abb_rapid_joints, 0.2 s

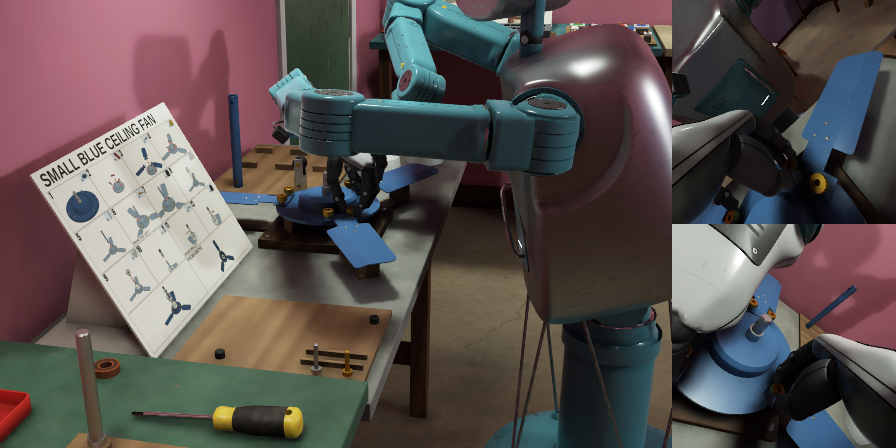R joints 133 17 -108 132 71 -93 134, 465 -65 78, 0 1 -100, 95 -32 0, 11, tips 14 33 124, 24 59 125, 6 60 124. L joints 115 14 -96 83 130 -99 -111, 468 54 78, 0 -1 -100, 100 -2 0, 11, tips 16 -33 124, 24 -59 125, 7 -59 125. Torso joints 95. Base. Camera 146 1512 616, 22 -91 -36, -97 -23 -2
T_ROB_R: MoveAbsJ [133.0,16.5,-107.7,131.9,71.3,-92.7,134.1], vmax, fine, tool0;
T_ROB_R: g_MoveTo 10.9;
T_ROB_R: Set_thumb [14.4,33.4,124.0];
T_ROB_R: Set_index [23.8,58.7,125.1];
T_ROB_R: Set_middle [5.8,59.9,124.4];
T_ROB_L: MoveAbsJ [115.5,14.3,-96.0,83.4,129.7,-99.4,-110.7], vmax, fine, tool0;
T_ROB_L: g_MoveTo 11.2;
T_ROB_L: Set_thumb [15.6,-33.0,124.1];
T_ROB_L: Set_index [23.7,-59.2,124.8];
T_ROB_L: Set_middle [6.5,-59.2,125.4];
Set_torso [95.0];
Set_base [0.0,0.0,0.0];

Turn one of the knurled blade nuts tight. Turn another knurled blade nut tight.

T_ROB_R: MoveAbsJ [133.1,17.3,-107.9,132.7,69.9,-91.8,131.5], vmax, fine, tool0;
T_ROB_R: g_MoveTo 12.1;
T_ROB_R: Set_thumb [14.4,32.8,123.9];
T_ROB_R: Set_index [23.8,59.7,125.1];
T_ROB_R: Set_middle [5.8,60.8,124.3];
T_ROB_L: MoveAbsJ [115.2,15.2,-95.7,83.9,130.0,-98.1,-108.4], vmax, fine, tool0;
T_ROB_L: g_MoveTo 12.5;
T_ROB_L: Set_thumb [15.7,-32.2,124.0];
T_ROB_L: Set_index [23.7,-60.0,124.8];
T_ROB_L: Set_middle [6.5,-60.2,125.4];
